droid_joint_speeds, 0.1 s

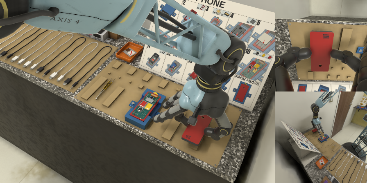R joints 20 57 26 78 -28 52 -114, 859 -68 49, 0 0 -100, -60 80 0, 41, tips 0 -34 158, 30 111 168, 0 31 160, -30 111 167. Torso joints 605. Base. Camera 537 -428 673, 26 64 -72, 93 -37 0

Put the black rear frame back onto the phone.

[-0.11, -0.22, 0.00, 0.40, 0.01, -0.18, 0.25, 0.83, 0.000, 0.000, 0.000, 0.000, 0.000, 0.000, 0.000, 0.000, 0.000, 0.000, 0.000, 0.000, 0.000, 0.000, 0.000, 0.00]
